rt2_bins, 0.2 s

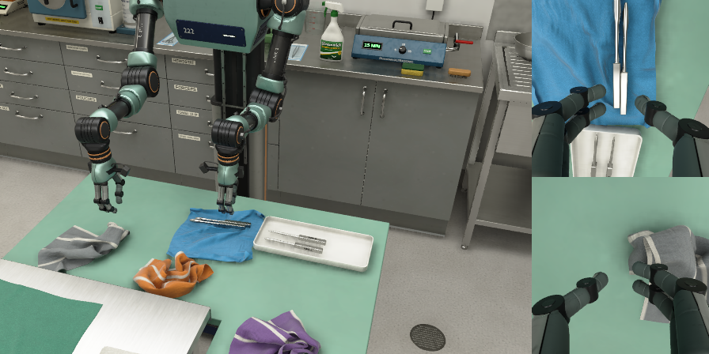R 595 -112 937, 0 12 -99, 100 1 0, 27, tips 0 -23 145, 12 21 147, -12 21 146. L 478 195 928, 0 0 -100, -100 -9 0, 32, tips 0 25 146, 12 -24 147, -12 -24 147. Base. Camera 1690 709 1884, -79 -27 -55, -32 95 1

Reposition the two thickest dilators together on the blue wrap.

0 128 128 128 128 128 128 200 128 128 128 128 128 128 128 128 128 128 128 126 128 128 130 190 128 128 128 128 128 128 128 128 128 128 128 128
